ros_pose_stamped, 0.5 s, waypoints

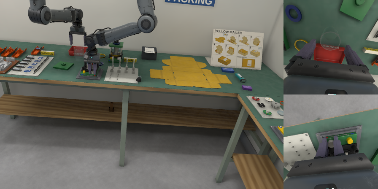R 92 -21 848, 0 0 -100, -1 100 0, 21. L 385 134 928, 0 0 -100, 0 100 0, 90. Base. Camera -1240 -282 1501, 86 -5 -51, 0 -100 9
right_pose: {position: {x: 0.0920, y: -0.0210, z: 0.8484}, orientation: {x: -0.003, y: 1.000, z: -0.002, w: 0.000}}
right_gripper: {position: 0.0210}
left_pose: {position: {x: 0.3855, y: 0.1344, z: 0.9280}, orientation: {x: 0.001, y: -1.000, z: -0.002, w: 0.001}}
left_gripper: {position: 0.0900}
base: {forward: 0.0000, left: 0.0000, turn_left: 0.000}

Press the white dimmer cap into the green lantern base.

right_pose: {position: {x: 0.0920, y: -0.0210, z: 0.8504}, orientation: {x: -0.002, y: 1.000, z: -0.001, w: -0.001}}
right_gripper: {position: 0.0359}
left_pose: {position: {x: 0.3855, y: 0.1344, z: 0.9280}, orientation: {x: 0.001, y: -1.000, z: 0.000, w: -0.002}}
base: {forward: -0.0003, left: 0.0002, turn_left: 0.000}
